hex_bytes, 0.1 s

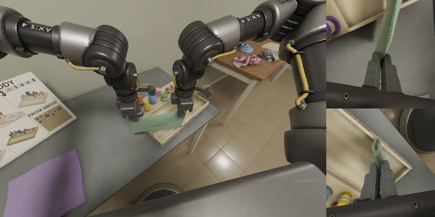R 75 385 308, 0 100 0, 11 0 -99, 4. L -121 387 286, 0 100 0, 11 0 -99, 4. Base. Head -11 49. Camera 555, 0 75 66, 100 0 0

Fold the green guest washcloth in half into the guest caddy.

8077ED801800800800FFF8087F28018008017EDFFF800800800800800
